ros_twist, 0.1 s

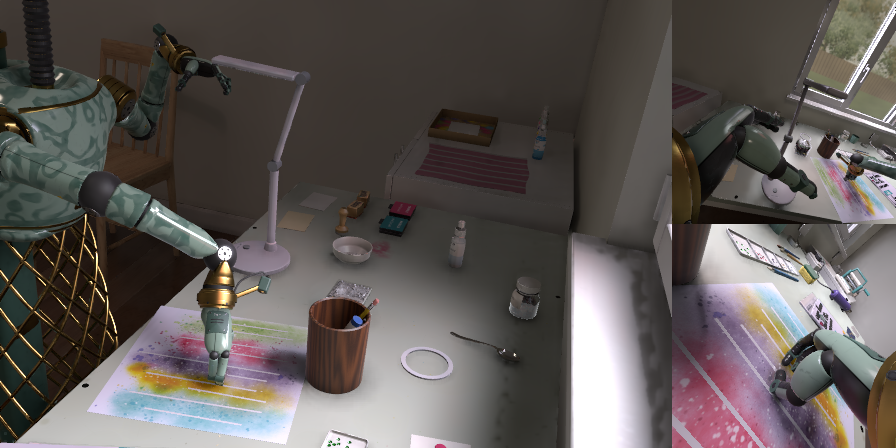R 527 -216 748, 0 0 -100, 35 -94 0, 1, tips 14 31 91, 15 52 91, 6 36 62. L 240 273 1081, 36 -85 -38, -93 -36 -7, 81, tips 13 10 103, 18 -89 104, 3 -89 105. Camera 926 -1051 1478, -24 87 -43, 95 30 8

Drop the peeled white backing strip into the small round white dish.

right_twist: {linear: {x: 0.002, y: -0.005, z: -0.002}, angular: {x: 0.00, y: 0.00, z: 0.00}}
right_gripper: {position: 0.000}
right_thumb: {thumb_x: -0.002, thumb_y: -0.021, thumb_z: -0.005}
right_index: {index_x: 0.003, index_y: -0.032, index_z: -0.007}
right_middle: {middle_x: 0.000, middle_y: 0.000, middle_z: 0.000}
left_twist: {linear: {x: 0.004, y: -0.005, z: 0.000}, angular: {x: 0.00, y: 0.00, z: 0.00}}
left_gripper: {position: 0.081}
left_thumb: {thumb_x: 0.000, thumb_y: 0.000, thumb_z: 0.000}
left_index: {index_x: 0.000, index_y: 0.000, index_z: 0.000}
left_middle: {middle_x: 0.000, middle_y: 0.000, middle_z: 0.000}
